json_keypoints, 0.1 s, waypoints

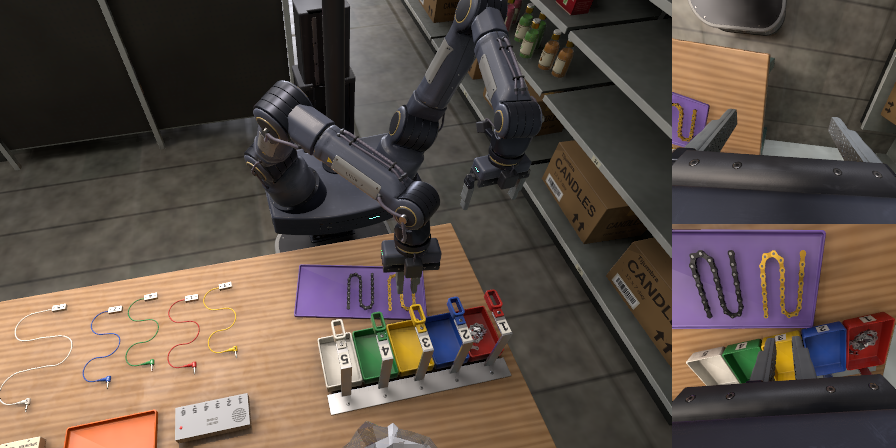R 530 8 101, 16 -3 -99, 21 98 1, 18. L 388 255 155, 0 0 -100, 0 100 0, 110. Camera 980 -253 937, -61 15 -78, 26 97 -2
{"right": {"points": [510.5, 11.1, 219.3, 525.6, -10.9, 100.7, 533.6, 26.6, 101.0]}, "left": {"points": [388.0, 255.3, 274.6, 387.8, 320.2, 154.6, 387.8, 190.2, 154.7]}}

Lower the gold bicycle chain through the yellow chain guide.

{"right": {"points": [518.6, -15.4, 179.9, 516.0, -34.2, 59.9, 526.8, 2.6, 60.0]}, "left": {"points": [388.2, 254.7, 274.1, 388.1, 319.7, 154.1, 388.1, 189.7, 154.0]}}
